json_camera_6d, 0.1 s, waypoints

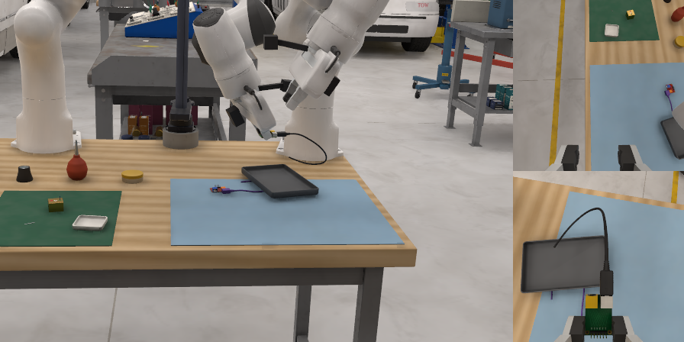R 15 -88 1621, 40 82 41, 30 31 -90, 24. L 64 -133 1360, -56 80 21, -8 -31 95, 36. Camera 1425, 4 -95 -30
{"right": {"position": [0.015, -0.088, 1.621], "rotation": [0.865, -0.488, 0.120, 0.298, 0.306, -0.904], "gripper": 0.024}, "left": {"position": [0.064, -0.133, 1.360], "rotation": [-0.822, -0.518, -0.238, -0.079, -0.310, 0.947], "gripper": 0.036}}

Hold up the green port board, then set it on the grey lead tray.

{"right": {"position": [0.042, -0.034, 1.686], "rotation": [0.862, -0.491, 0.126, 0.307, 0.306, -0.901], "gripper": 0.000}, "left": {"position": [0.063, -0.133, 1.360], "rotation": [-0.821, -0.519, -0.237, -0.080, -0.308, 0.948], "gripper": 0.036}}
